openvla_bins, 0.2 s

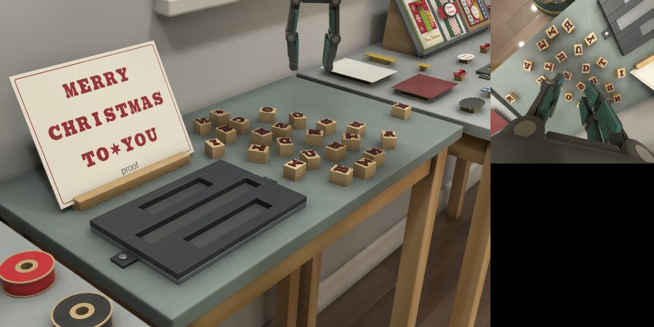R 100 -166 961, -2 90 44, -100 -4 3, 39. Camera 1195, 2 -89 -45

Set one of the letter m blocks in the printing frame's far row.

130 138 139 128 139 132 89
